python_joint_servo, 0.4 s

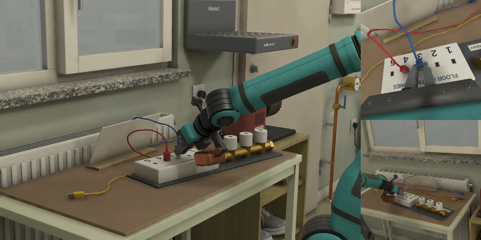R joints -14 -27 142 -50 32 -112, 495 19 84, 70 -23 -67, -31 -95 0, 14. Base. Camera -311 1401 512, 49 -84 -21, -86 -51 1
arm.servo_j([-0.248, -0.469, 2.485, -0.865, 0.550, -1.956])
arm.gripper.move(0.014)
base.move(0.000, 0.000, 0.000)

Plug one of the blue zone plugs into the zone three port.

arm.servo_j([-0.250, -0.461, 2.501, -0.903, 0.537, -1.913])
arm.gripper.move(0.000)
